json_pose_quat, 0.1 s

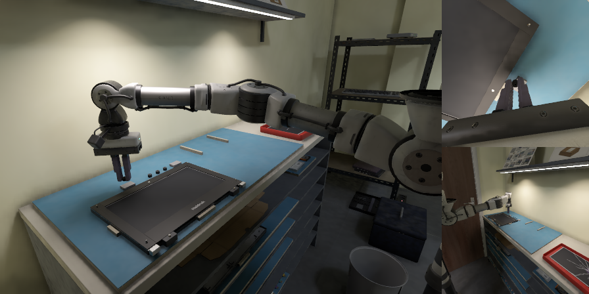R 895 143 62, 0 0 -100, 80 60 0, 11. Base. Camera 345 513 376, 49 -79 -36, -85 -52 -2
{"arm": {"position": [0.895, 0.143, 0.062], "rotation": [0.000, -0.447, -0.895, 0.000], "gripper": 0.011}, "base": [0.000, 0.000, 0.000]}

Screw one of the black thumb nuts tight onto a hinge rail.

{"arm": {"position": [0.886, 0.184, 0.062], "rotation": [0.000, -0.218, -0.976, 0.000], "gripper": 0.000}}
